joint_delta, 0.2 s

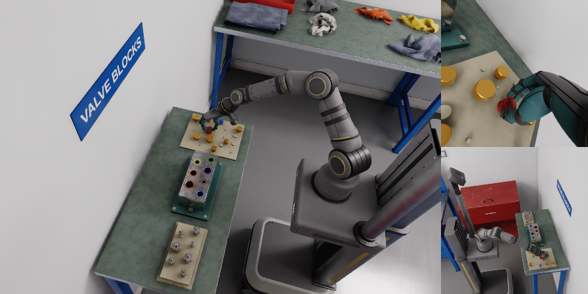R joints 48 47 30 91 7 17 -46, 566 -169 34, 0 0 -100, 99 14 0, 23, tips 13 22 104, 20 56 106, 6 57 105. Torso joints 581. Base. Camera 391 687 1018, 8 -62 -78, -97 -24 9

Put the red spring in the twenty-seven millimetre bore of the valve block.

R500503500500499496499496t500499500i500498500m500495500 B500500500
